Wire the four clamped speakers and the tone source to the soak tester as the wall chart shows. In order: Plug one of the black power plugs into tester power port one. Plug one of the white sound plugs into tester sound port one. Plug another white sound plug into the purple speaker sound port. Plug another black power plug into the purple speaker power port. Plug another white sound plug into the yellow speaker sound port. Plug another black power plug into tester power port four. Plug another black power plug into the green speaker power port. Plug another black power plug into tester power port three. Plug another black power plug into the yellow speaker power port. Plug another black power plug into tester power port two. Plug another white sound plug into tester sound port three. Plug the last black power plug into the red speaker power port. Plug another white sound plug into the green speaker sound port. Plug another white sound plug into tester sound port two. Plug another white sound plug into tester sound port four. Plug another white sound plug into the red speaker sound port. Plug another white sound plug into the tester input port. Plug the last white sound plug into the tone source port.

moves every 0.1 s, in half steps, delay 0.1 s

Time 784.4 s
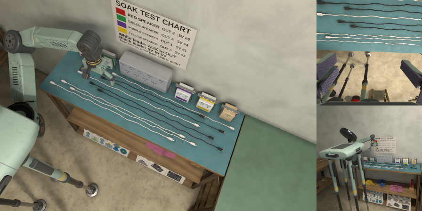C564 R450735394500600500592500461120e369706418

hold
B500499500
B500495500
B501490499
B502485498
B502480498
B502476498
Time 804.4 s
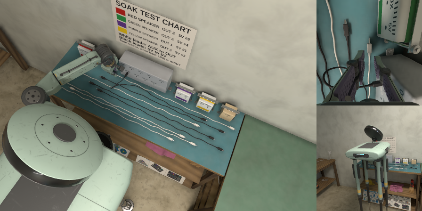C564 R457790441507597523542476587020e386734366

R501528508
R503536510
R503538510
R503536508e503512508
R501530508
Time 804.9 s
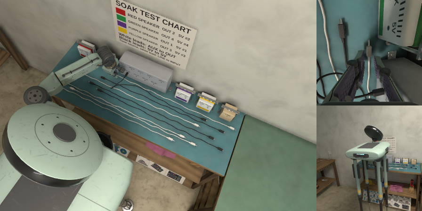C564 R457797443508597523542476587020e386738368

R501514504
R500504500
R500502500500500500480
hold
hold
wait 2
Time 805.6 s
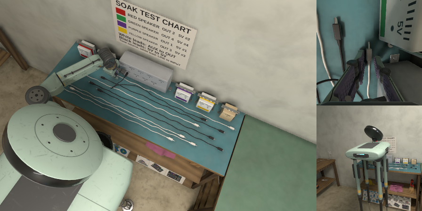C564 R457800444508597523543476587020e386739368

hold
R500500500
hold
hold
hold
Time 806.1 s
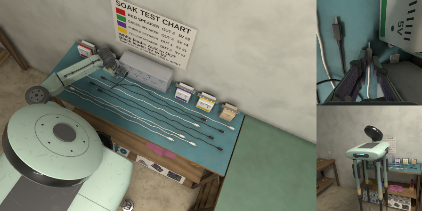C564 R457801444507597523542476587011e386739368

hold
hold
R503482493
R504464487500504500500
R505456483499520504500
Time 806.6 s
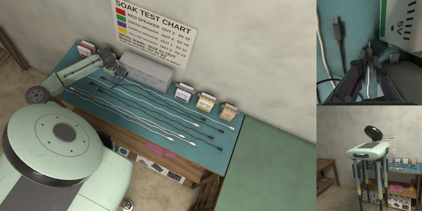C564 R458799444507597523542476587010e386739368

R507460483497538507500
R509468482495554509500e504486501
R507470483496564511500e504486501
R507470481496568511500e505492503
R507472481496570511500e507496507
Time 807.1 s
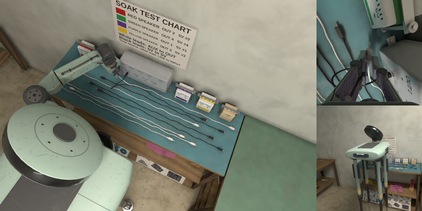C564 R459789439509598518573481566010e387735367

R507472483496572513500e510494511
R507472483496570513500e512492512
R507472481496570513500e512492512
R507472481494572511500e514492514
R506474485494568511500e514490514
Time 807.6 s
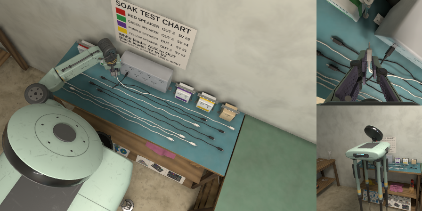C564 R461782434507599509599492509010e389733369

R508478489496564511500e517492516
R510484497497550509500
R509490507499532506500
R511496517
R511500521500504502500
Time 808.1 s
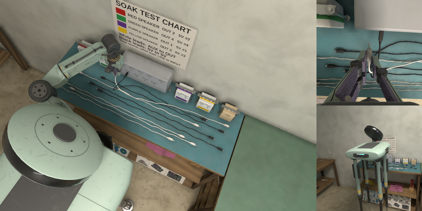C564 R463777432502600504592500461010e393732373

hold
R503500506
hold
R500500500
hold
R500502502
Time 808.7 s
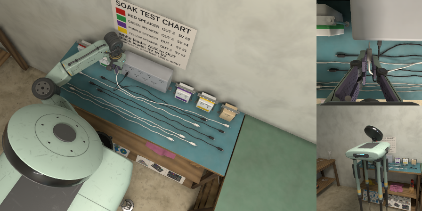C564 R465777435501600504591501459010e395732376

R501502504
R503502510
R506500511
R506500513
R506498513
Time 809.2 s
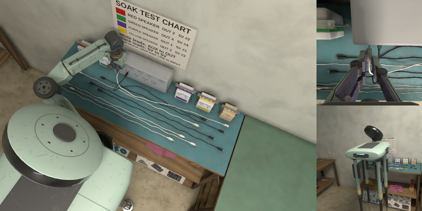C564 R466777437501600504591500459010e396732377

R506500513
R507500517
R507500517e509494507
R509500517
R507500517
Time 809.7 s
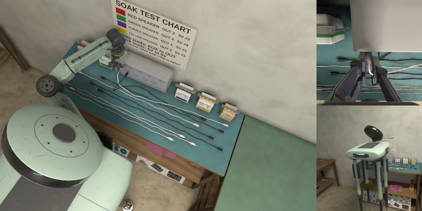C564 R467777439501600502591500459010e399732379

hold
R500500502
R499502496
R499500496
hold
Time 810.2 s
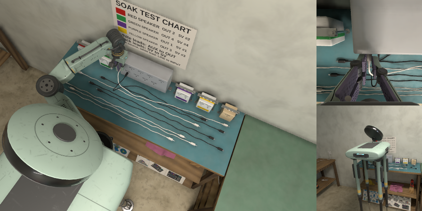C564 R467777440501600504591501459010e399732379

hold
R499500496498500500510
hold
hold
hold
hold
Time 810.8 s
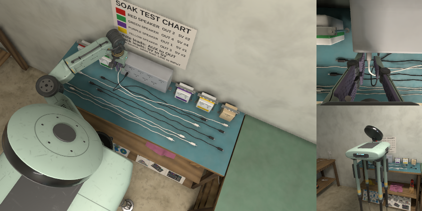C564 R467777439501600504591500459020e399732379

hold
R498490498
R495472493
R500460476500504500500
R513464455500508500500e491478483
R544480445502516500500e501482494
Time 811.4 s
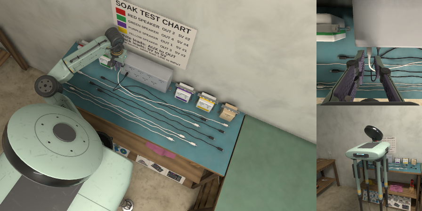C564 R466772437501600504591500458020e398730378

R581498447502526500500e523490517
R606510449500532502500e544496538
R613514448500534502500e555498544
R612514449502534500500e561498543
R612514449502534500500e567498544
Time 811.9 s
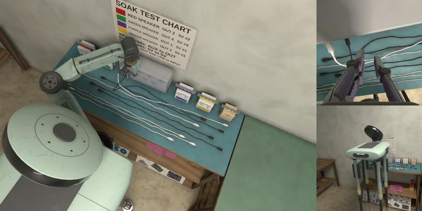C564 R487771422501600505579502438020e405727382

R616514450502534500500e576498545
R612514451502534500500e583498542
R612514449502534500500e589500539
R613514448502534500500e595500536
R612514451502532500500e598500530
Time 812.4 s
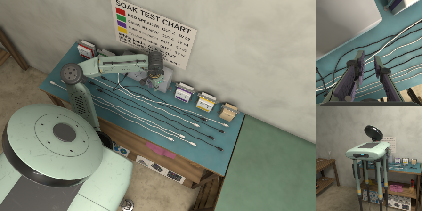C564 R517775408502600506556504417020e426726393

R612514451502534500500e603504525
R612514451502534500500e606504518
R613512448502534500500e609504512
R612514449502534500500e612508505
R610514451502534500500e609508498
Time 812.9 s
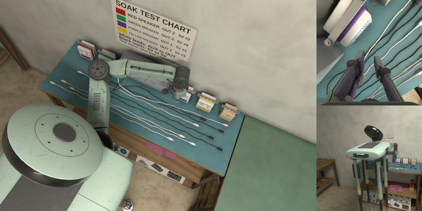C564 R546779394503600507528506404020e455726399

R610514451504532499500e608508490
R614512450504534499500e610508481
R612514451502534500500e608514475
R614514450502534498500e610514467
R612514451504532497500e607514459
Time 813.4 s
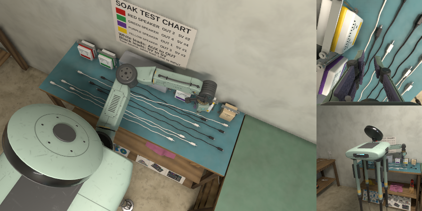C564 R576782380504600508497508400020e485729394

R614512450504534499500e606514449
R608514455502532500500e599518444
R605516458502532498500e594522441
R584520477502526498500e569520451
R555522504
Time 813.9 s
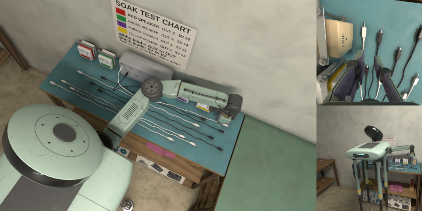C564 R605786367506600508467509406020e513734380

R529518518502504498500
R510510515
hold
hold
hold
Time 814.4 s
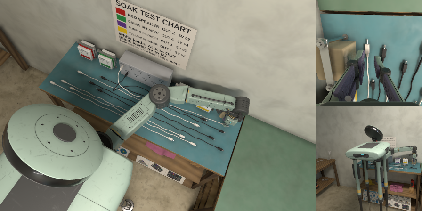C564 R612790368507599508461510408020e519736375

hold
R503514504
R503530508500498500500
R503542508
R503540506
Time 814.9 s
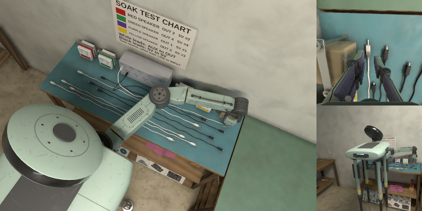C564 R613794369507599508462510408020e519738375

R503534504
R503530504
R502518502
hold
hold
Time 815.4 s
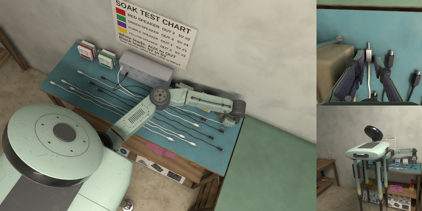C564 R613801369507599508462510408020e519743376

R498500500500500500480
hold
hold
hold
hold
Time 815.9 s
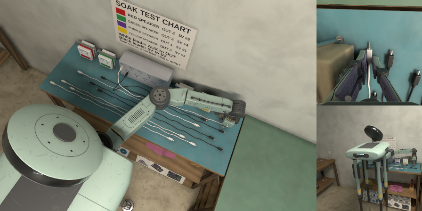C564 R613801369507599508462510408011e519743376

hold
hold
hold
hold
hold
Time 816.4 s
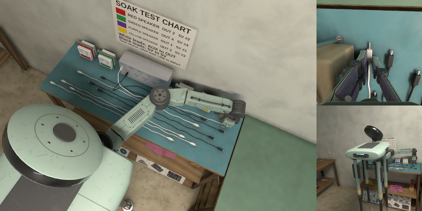C564 R613801369507599508462510408010e519743376

R494482501e494486503
R482464503500496500500e487472508
R457460511498478498500
R428470521498458498500
R408480530496442499500e419478555
